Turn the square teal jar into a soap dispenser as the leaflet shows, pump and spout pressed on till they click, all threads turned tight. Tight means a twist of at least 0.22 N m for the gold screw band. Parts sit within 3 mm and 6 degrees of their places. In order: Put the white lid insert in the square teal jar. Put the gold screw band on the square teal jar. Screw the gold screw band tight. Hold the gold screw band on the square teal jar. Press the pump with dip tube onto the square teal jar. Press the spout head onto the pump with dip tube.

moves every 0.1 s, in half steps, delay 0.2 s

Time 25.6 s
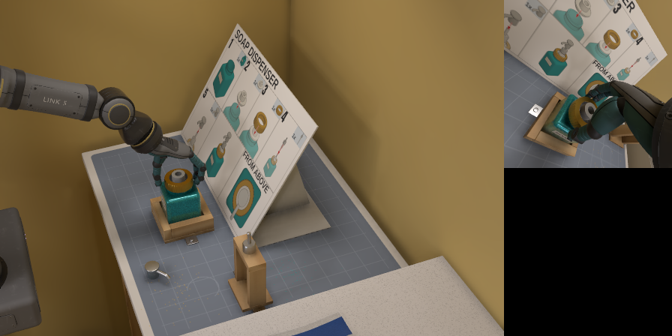C539 R462740539498600499595502531062t513502605i520577605m505576605e369666506

R506496503504378498500
R504496502506364499500
R504496502506354499500e608532466
R502496502506348501500t500502500i500497500m500497500
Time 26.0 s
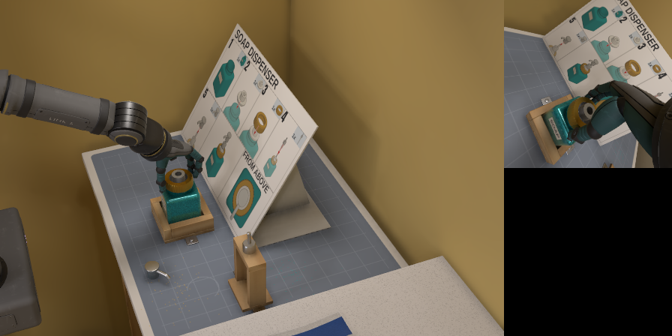C539 R462740539499600498561502579062t513502605i520577605m505576605e377667503

R502498500504348500500t500504500i500495500m500495500
R500500498504350502500i499495500m500495500
R500500496502368502500t500499500i500495500m500495500
R500500496502392502500t500499500i500499500m500498500
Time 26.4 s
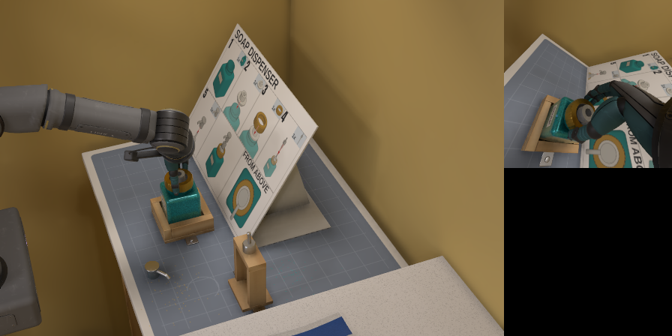C539 R463739540500600500487500599056t513504605i520573605m505572605e394675499

R500500496500432502500t500504500i500499500
R500500498500472502500t500511500i499496500m500497500
R500500498500514502500t500517499i499493500m500494499
R498500498500550500500t500514499i499492500m500493499
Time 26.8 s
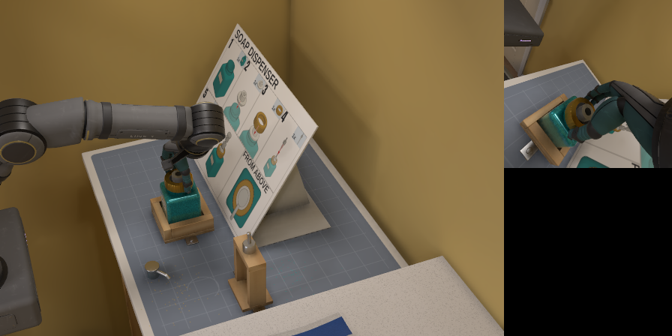C539 R463740540500600500445500583053t513506605i520571605m505570605e405682499

R500500500500588500500t501515499i500491500m500492499
R500500500500616500500i499491499
R500500500500636500500
R500500498500646500500t502516499i499492499
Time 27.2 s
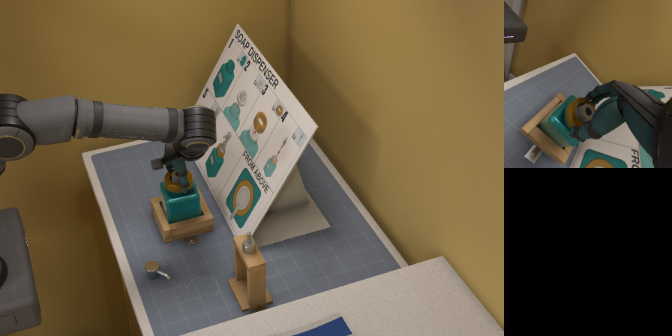C539 R463740540500600500477500597050t512506605i520569606m505569605e397676499

R500500498500650500500
R500500498500648500500
R500500498500638500500
R500500498500624500500
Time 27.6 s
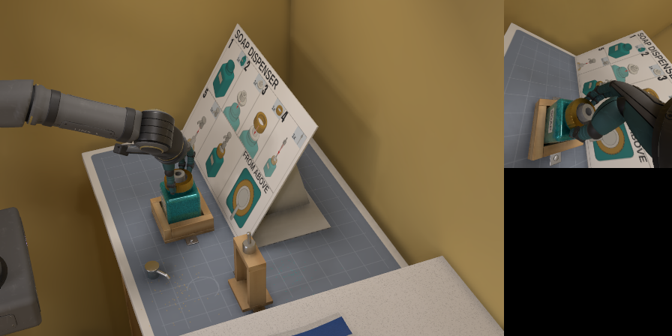C539 R463740540499600500551501586050t511506605i520569605m505568605e380668502

R500500498500612498500
R500500500500606498500
R500500502500602498500t504515499
R500500502500602498500
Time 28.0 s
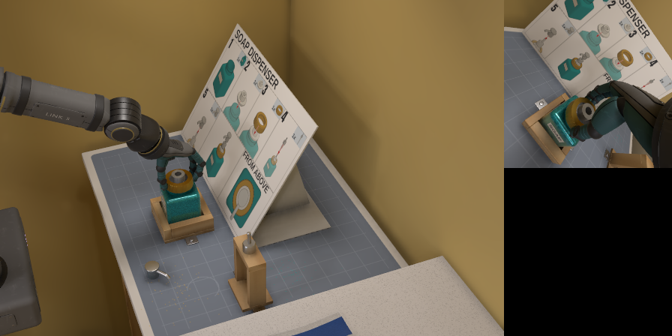C539 R463740539498600500592502540050t512507605i520570605m505569605e370666505

R502500502498612498500
R502500500498624498500
R504498500496636496500
R504498500496644496500
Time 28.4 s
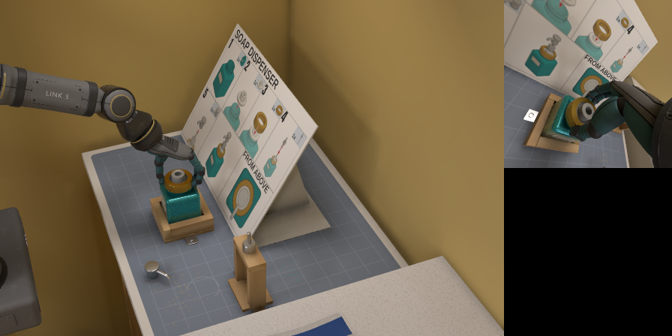C539 R462740539497600501599503485050t513508605i520571605m505570605e371666507

R504498500496648496500
R504498502496648498500t502512499i499492500m500493499
R502500500496634500500t501504500i500497500m500498500
R500500500496612500500t499500500i500501500m500501500
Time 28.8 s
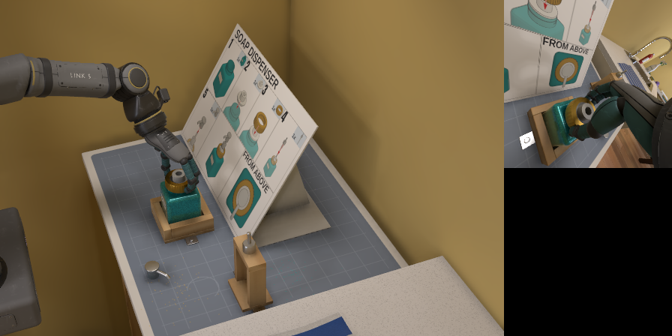C539 R463740539499600502562502421050t513507605i520570605m505569605e385670511

R498500500496576500500t500499500i500502500m500502500
Rt501499500i500502500m500502500
Rt501498500i500503500m500502500
Rt501497500i500504500m500504500
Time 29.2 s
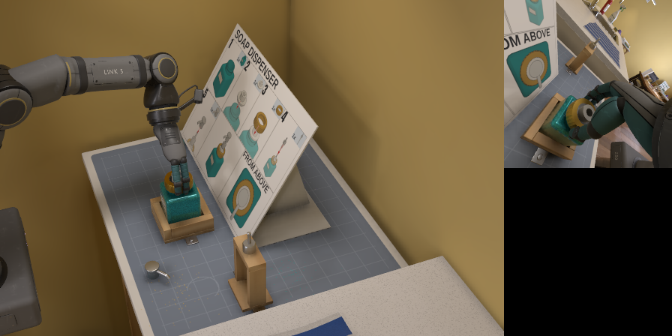C539 R463740539500600501517501402055t512505605i520572605m505572605e395676517

hold
Ri500503500m500503500
R502500500500498502500
R502500500500478500500i500501500m501501500
